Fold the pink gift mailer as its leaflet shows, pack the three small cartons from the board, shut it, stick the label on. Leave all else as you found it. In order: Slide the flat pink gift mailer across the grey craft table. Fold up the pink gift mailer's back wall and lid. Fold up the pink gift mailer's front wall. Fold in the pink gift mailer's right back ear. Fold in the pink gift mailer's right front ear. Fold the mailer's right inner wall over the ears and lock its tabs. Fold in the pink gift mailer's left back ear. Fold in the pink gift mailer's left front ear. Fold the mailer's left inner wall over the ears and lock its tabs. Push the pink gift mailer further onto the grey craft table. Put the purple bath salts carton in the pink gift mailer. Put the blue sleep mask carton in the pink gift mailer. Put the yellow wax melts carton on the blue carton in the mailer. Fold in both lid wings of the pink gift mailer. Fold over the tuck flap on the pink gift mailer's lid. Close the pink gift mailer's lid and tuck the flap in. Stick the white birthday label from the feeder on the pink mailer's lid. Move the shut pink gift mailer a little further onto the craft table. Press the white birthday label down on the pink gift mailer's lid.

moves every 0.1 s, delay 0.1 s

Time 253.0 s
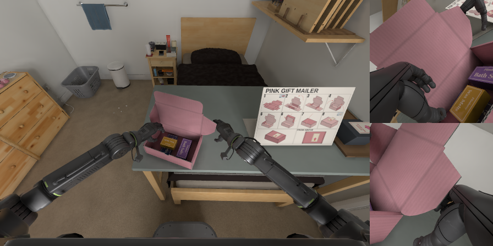C550 R533631347471584546470447579058t513504605i517575605m504574605r489575602l477576591e602607251 L469631343530588537439547437032t513482604i518439605m503437605r490435602l477434592e391599258 E500550

L486501497500523509500t499508501i500494501m500498501
L486501499500522509500
L486500500501521509500
L488499500501522509500
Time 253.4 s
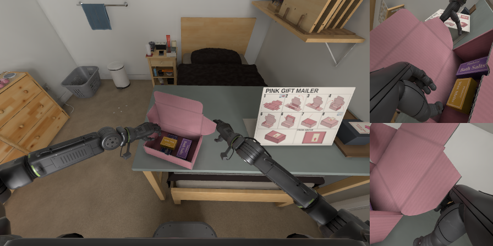C550 R533631347472584546470447580058t513504605i517575605m504574605r489575602l477576591e602607251 L465632342529591530420540455029t513480604i517439605m503438605r490436602l477434592e384580268 E500550

L491499500501523509500
L492500500500524508500
L492500501500524508500
L492501501501523509500
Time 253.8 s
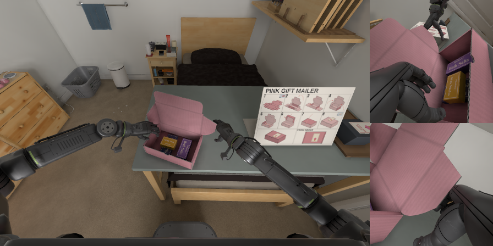C550 R533631347471584546470447580058t513504605i517575605m504574605r489575602l477576591e602607251 L461632342526594523408531477036t512485604i517437605m503437605r490436602l477434592e385578271 E500550

L492501501501523509500
L492501501501523509500
L492502502501523509500
L492503502501523509500e514497521
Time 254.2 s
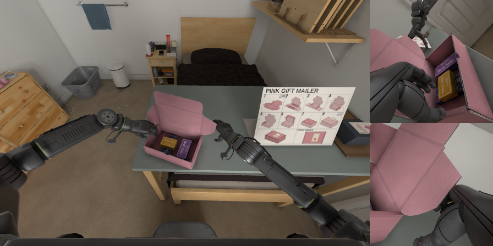C550 R533631347471584546470447580058t513504605i517575605m504574605r489575602l477576591e602607251 L459633342522596518403522503036t512485604i517436605m503437605r490436602l477434592e388579276 E500550

L492506502501522509500
L493509501500520509500
Ri500500499 L495508500500514506500
hold
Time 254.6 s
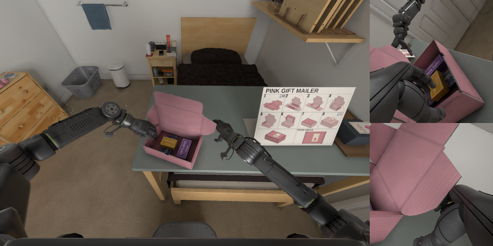C550 R533631347471584546470447580058t513504605i517575605m504574605r489575602l477576591e602607251 L456636343516598514405512529036t512485604i517436605m503437605r490436602l477434592e393579283 E500550

hold
hold
hold
Ri501500501 L500509500t500497500i500503500m500503500r500503500l500502500
L499520501t500495500i500505500m500505500r500505500l500504500
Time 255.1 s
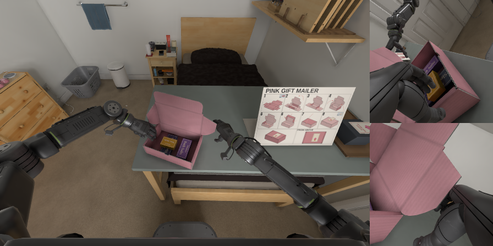C550 R533631347471584546470447580058t513504605i518575604m504574605r489575602l477576591e602607251 L455636343516598513406511531036t512485604i517436605m503437605r490436602l477434592e394579283 E500550

L499527501m500505500r500505500
L498527501t500495500i500505500m500505500r500505500l500504500
Ri499499500 L499519500t500496500i500505500m500505500r500505500l500504500
Lt500496500i500505500m500505500r500505500l500504500
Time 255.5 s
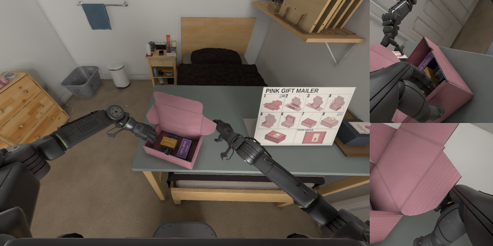C550 R533631347472584546470447580058t513504605i518575605m504574605r489575602l477576591e602607251 L455643344516598513406511531026t512481604i517442605m503442605r490441602l477438592e396582284 E500550

Lt500496500i500505500m500505500r500505500l500505500
Lt500496500i500505500m500505500r500505500l500505500
Lt500496500i500505500m500505500r500505500l500505500
Lt500496500i500505500m500506500r500505500l500505500
